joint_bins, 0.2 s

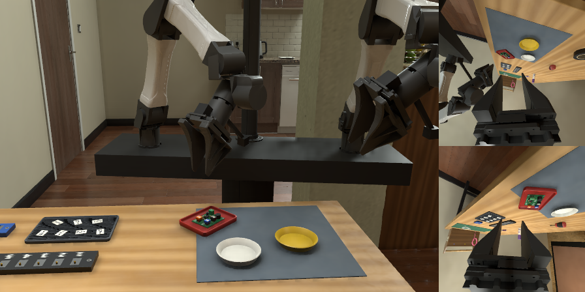R joints 47 17 106 52 132 85, 359 -101 94, 53 -42 -74, 63 77 2, 40. L joints -3 22 83 71 40 -64, 430 212 180, 7 -76 -64, 90 32 -28, 40. Camera 1150 1 379, -96 -8 -28, -8 100 0

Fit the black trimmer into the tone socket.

130 118 133 135 128 131 136 128 128 128 128 128 128 135
